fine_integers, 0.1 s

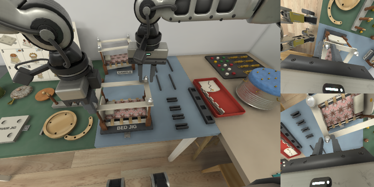R 422 -64 176, 0 0 -100, 15 99 0, 27. L 324 108 176, 0 0 -100, 100 3 0, 27. Base. Head -6 49. Camera 118 -9 444, 66 -7 -75, -11 -99 0
42246,-6435,17613,-2284,-31287,-17,2735,32380,10777,17556,-21862,-22555,18,2742,0,0,0,-1117,8505

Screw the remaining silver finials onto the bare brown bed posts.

42237,-6434,17613,2372,-31367,-1,2735,32380,10777,17656,-19601,-24547,19,2742,-1,7,2,-1121,8504
